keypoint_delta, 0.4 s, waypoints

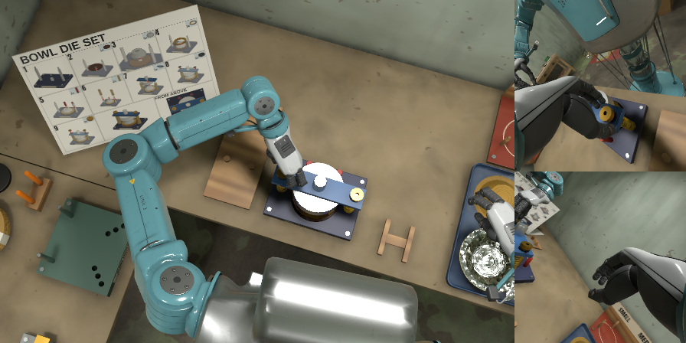R 435 1239 275, -17 86 48, -25 -51 83, 19, tips 15 30 125, 23 64 125, 6 64 125. L 44 1326 384, 0 100 0, -61 0 79, 46, tips 15 -16 125, 24 -78 126, 6 -77 125. Base. Camera 1489, -1 96 28, 100 1 0

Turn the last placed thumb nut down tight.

R500500500501502496499498504t500500500i500500500m500499500 L486504505t500500500i501500500m500500500 B500500500
